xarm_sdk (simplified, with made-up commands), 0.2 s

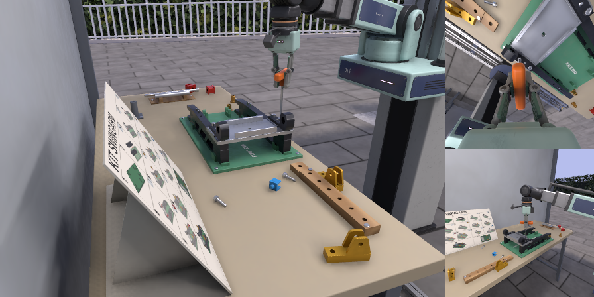R 569 183 1012, -2 -1 -100, 67 -75 0, 16. Base. Camera 1010 989 1237, -28 -86 -43, -95 32 -3
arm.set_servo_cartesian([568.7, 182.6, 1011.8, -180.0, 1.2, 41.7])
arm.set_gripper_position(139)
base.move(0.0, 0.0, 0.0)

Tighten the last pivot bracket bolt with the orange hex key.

arm.set_servo_cartesian([569.6, 180.8, 1010.8, -180.0, 1.3, 8.0])
arm.set_gripper_position(0)
base.move(0.0, -0.1, 0.0)
